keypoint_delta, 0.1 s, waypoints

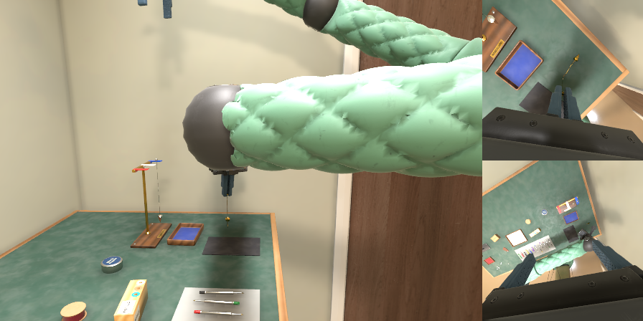R -213 -233 836, 0 100 0, 26 0 97, 110. L -48 286 946, -7 99 15, 91 0 41, 6. Camera 418, 0 19 98, 100 1 0

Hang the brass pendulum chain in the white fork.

R500500500499500500499500500 L500428559484497508497497509
